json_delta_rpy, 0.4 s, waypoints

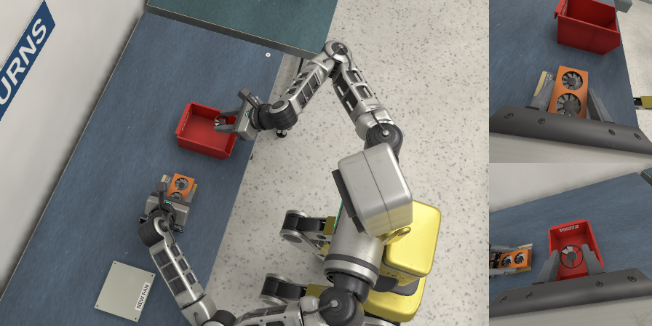R 477 -183 130, 77 1 -64, 2 -100 0, 43. L 532 22 31, 3 -77 -64, -100 -4 0, 59. Base. Camera 275 449 1377, 8 -39 -92, -94 -32 6

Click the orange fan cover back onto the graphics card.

{"right": {"position": {"x": 3.7, "y": 0.2, "z": -9.5}, "grip": 0.23}, "left": {"position": {"x": -0.2, "y": -0.3, "z": 2.2}, "rotation": {"roll": 0.0, "pitch": -0.1, "yaw": 0.0}, "grip": 0.36}, "base": {"forward": -0.1, "left": 0.0, "turn_left": 0.0}}
